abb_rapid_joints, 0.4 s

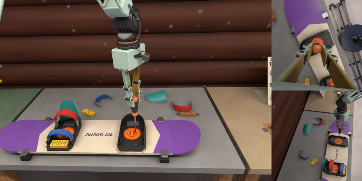R joints 26 27 112 -5 42 99, 620 -315 249, -4 -5 -100, -85 53 1, 32. Torso joints 145. Camera -93 -367 717, 86 5 -51, 4 -100 -3
MoveAbsJ [26.4,26.7,112.5,-5.1,41.8,99.2], vmax, fine, tool0;
g_MoveTo 31.9;
Set_torso [144.6];

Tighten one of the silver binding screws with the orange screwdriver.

MoveAbsJ [26.6,25.6,114.5,-5.0,38.4,61.5], vmax, fine, tool0;
g_MoveTo 16.9;
